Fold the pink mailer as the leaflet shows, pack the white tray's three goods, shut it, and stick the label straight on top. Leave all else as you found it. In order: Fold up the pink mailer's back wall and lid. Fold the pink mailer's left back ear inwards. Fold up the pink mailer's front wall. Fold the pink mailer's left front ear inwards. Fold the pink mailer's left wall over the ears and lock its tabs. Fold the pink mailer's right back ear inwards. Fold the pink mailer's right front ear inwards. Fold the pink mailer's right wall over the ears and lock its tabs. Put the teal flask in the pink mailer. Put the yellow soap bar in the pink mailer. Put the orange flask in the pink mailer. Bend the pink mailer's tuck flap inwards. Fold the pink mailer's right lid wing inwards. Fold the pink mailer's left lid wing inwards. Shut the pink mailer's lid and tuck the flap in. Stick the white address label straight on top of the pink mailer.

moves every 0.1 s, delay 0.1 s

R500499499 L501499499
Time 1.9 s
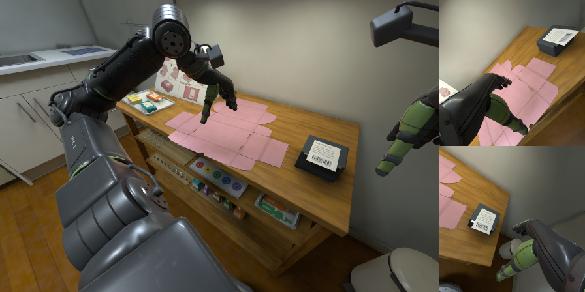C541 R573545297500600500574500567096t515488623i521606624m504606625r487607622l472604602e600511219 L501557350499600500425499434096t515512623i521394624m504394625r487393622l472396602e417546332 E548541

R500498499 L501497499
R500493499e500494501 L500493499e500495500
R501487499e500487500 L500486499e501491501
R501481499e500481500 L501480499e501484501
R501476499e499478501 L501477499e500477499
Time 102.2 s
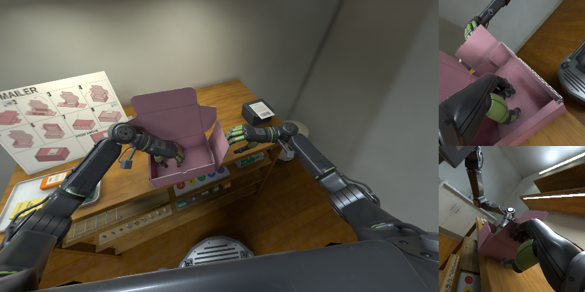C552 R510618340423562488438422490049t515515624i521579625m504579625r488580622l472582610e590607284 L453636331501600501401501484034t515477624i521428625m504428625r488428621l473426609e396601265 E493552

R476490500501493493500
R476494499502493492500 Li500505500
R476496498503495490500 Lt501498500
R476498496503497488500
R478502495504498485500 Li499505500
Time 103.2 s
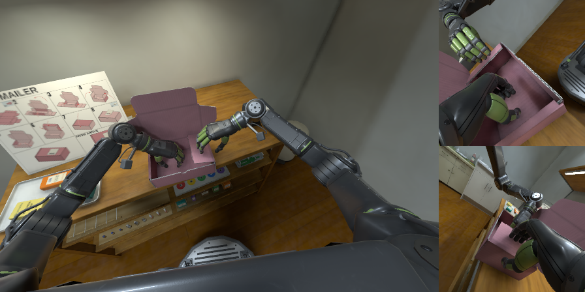C552 R489619337465593489411463473049t515515624i521580625m504578624r488580622l472582610e580594302 L453636331501600501401501484034t514477624i521428626m504428625r488428621l473426609e396601265 E493552

R498520500505497485500t500505500i500495500m500496501r500495500l500496500e490490510
R500519502504495488500m500500501
R501517503503494490500t500501500i500499500m499500500r500495500l500495500
R501514503503495493500t500505499i500498499m500499499 Lt501499500
R501509502502496496500
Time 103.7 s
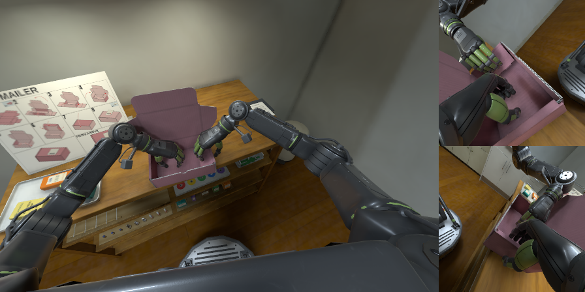C552 R489629338491600497407490464045t515518624i521578625m504579626r488575622l472578610e574590307 L453636331501600501401501484033t515477624i521429625m504428625r488428621l473426609e396601265 E493552

R500503501501498498500t500506500i500495500m500497500l500497500 Lt501500500
Rt500504500m500498500r500499500
Rt500503500i500496500m500498500l500497500
Rt500495501i500498500r500502500l500502500 Lt502500500
Rt500498501i500499500r500499500l501499500
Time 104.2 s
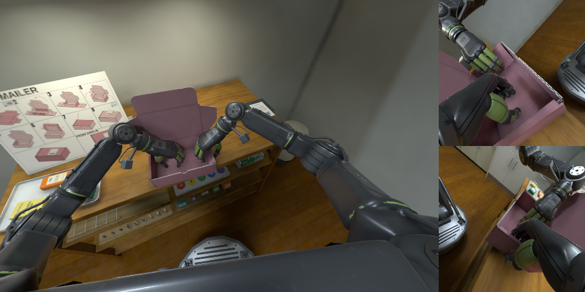C552 R489632339495600498408495461035t515525624i521575625m504575625r488573622l472573610e572589308 L453636331501600501401501484033t515477624i521429625m504428625r488428621l473426609e396601265 E493552

Rt500502500i500501500m500496500r500495500l501495500 L498507497t502500501i500503500
Rt500505500r500495500l500496500 L498504497
R501499500500499501500t500505500m500501500r500495500l500496500 L498497497t502501501
R501497500499498502500r500501500l500495500 L498489497
R501497500t500504500l500495500 L499476498t500501500i500500499
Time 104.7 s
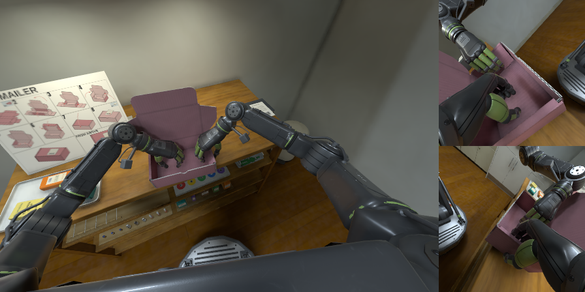C552 R489632338495600498408494460034t515526624i521576625m504574625r488570622l472570610e573589307 L453636330500600500401500484032t516477625i521431625m504428625r488428621l473426609e396601264 E493552

R501496500499499502500t500507498i500496500m500497500r500499499l500504500 L498466498t499500500i500498500
R501496501499498502500t501519494i499489499m500493499r500496499 L497463497500499499500t499503499i500494500m500497500r500497500l500497500
R502496501499498502500t502529489i499483497m500490498r500495499 L497466496500497497500
R501496501500498502500t503526489i499484496m500491497 L496468496501493495500t499503500
R501497500500498502500t502522491i500482495m501490497r500496499l500498500 L494470495502489493500
